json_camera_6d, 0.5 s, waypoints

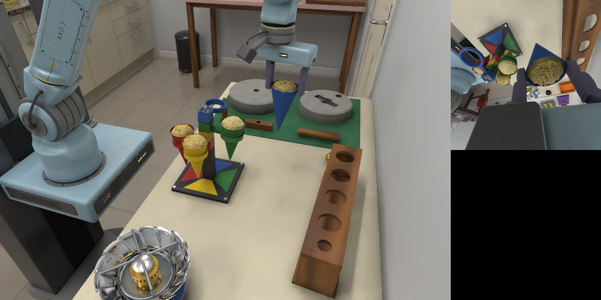R 97 -140 662, -1 81 59, 87 29 -39, 57. Base. Camera 568, -3 -79 -61
{"arm": {"position": [0.097, -0.140, 0.662], "rotation": [0.489, -0.508, 0.709, 0.872, 0.291, -0.393], "gripper": 0.057}, "base": [0.000, 0.000, 0.000]}

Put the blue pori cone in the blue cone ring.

{"arm": {"position": [-0.038, -0.223, 0.717], "rotation": [0.557, -0.444, 0.702, 0.829, 0.353, -0.435], "gripper": 0.057}, "base": [0.000, 0.000, 0.000]}
